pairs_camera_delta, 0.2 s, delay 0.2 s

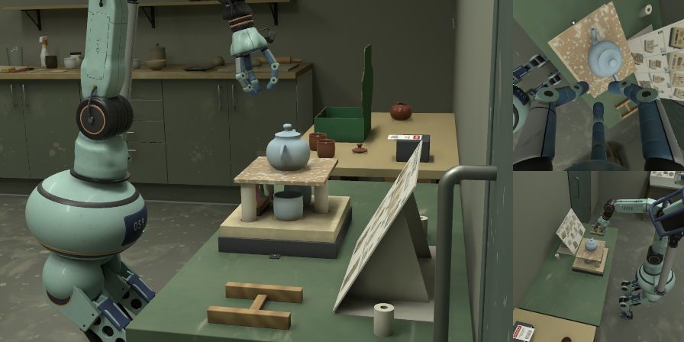R 9 -208 1775, 28 95 15, 25 7 -97, 35, tips 0 -25 147, 22 13 146, -22 13 147. Base. Camera 1362, -3 -97 -24

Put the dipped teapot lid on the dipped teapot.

done
